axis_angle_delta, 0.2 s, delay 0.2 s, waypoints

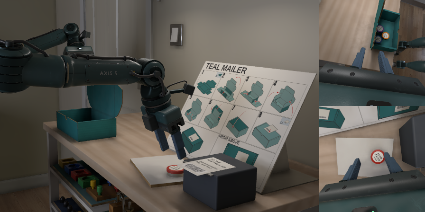R 562 -511 918, 35 2 -94, 2 -100 -1, 64. L 594 178 1038, 1 -64 -77, -100 -1 0, 36. Base. Camera 43 -1301 1204, 51 84 -18, 86 -52 1

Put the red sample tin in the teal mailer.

right position: 0.1 -0.8 -0.2; rotation: 0.31 0.95 -0.09 0.6
left position: 0.0 0.0 0.0
base: 0.0 0.0 0.0
